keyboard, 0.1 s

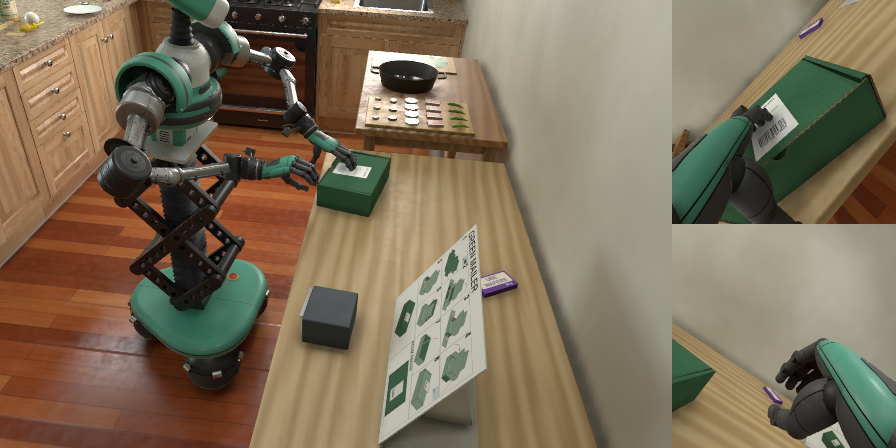R -35 774 1309, 77 63 -4, 63 -77 -3, 27, tips 14 26 124, 21 68 126, 3 67 126, -13 68 122, -28 70 109. L 24 880 1575, 19 98 -9, -88 21 42, 96, tips 16 36 106, 21 -130 107, 4 -133 107, -13 -131 104, -30 -124 85. Base. Camera 935, 3 57 82, 100 -5 0

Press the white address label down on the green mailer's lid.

L> r5
